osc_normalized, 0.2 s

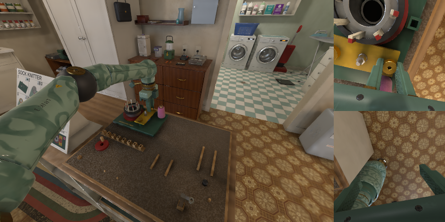R 402 -363 232, -1 0 -100, 0 -100 0, 110. L 666 343 71, 0 0 -100, 100 3 0, 23. Base. Camera 197 35 470, 73 33 -60, 41 -91 0

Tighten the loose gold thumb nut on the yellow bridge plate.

[0.000, 0.000, 0.000, 0.000, 0.000, 0.000, -1.00, 0.003, -0.003, 0.003, 0.000, 0.001, -0.582, 1.00, 0.000, 0.000, 0.000]
